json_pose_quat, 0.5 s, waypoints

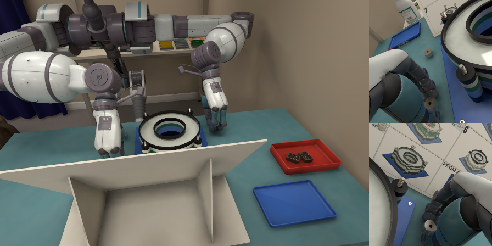R 756 157 14, 0 0 -100, 100 -2 0, 16, tips 22 38 153, 34 75 155, 8 75 154. L 579 473 14, 0 -1 -100, -95 -32 1, 16, tips 22 -38 153, 34 -75 155, 8 -75 154. Base. Camera 1206 333 482, -81 5 -59, 7 100 -2
{"right": {"position": [0.756, 0.157, 0.014], "rotation": [0.001, 0.715, 0.699, 0.000], "gripper": 0.016, "thumb": [0.022, 0.038, 0.153], "index": [0.034, 0.075, 0.155], "middle": [0.008, 0.075, 0.154]}, "left": {"position": [0.579, 0.473, 0.014], "rotation": [0.003, 0.813, -0.583, 0.000], "gripper": 0.016, "thumb": [0.022, -0.038, 0.153], "index": [0.034, -0.075, 0.155], "middle": [0.008, -0.075, 0.154]}, "base": [0.000, 0.000, 0.000]}

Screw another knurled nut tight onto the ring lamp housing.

{"right": {"position": [0.756, 0.157, 0.064], "rotation": [0.002, 0.683, 0.730, 0.000], "gripper": 0.002, "thumb": [0.023, 0.052, 0.149], "index": [0.033, 0.067, 0.153], "middle": [0.008, 0.068, 0.152]}, "left": {"position": [0.579, 0.468, 0.054], "rotation": [0.002, 0.813, -0.583, 0.000], "gripper": 0.001, "thumb": [0.023, -0.051, 0.150], "index": [0.033, -0.068, 0.153], "middle": [0.009, -0.068, 0.152]}}
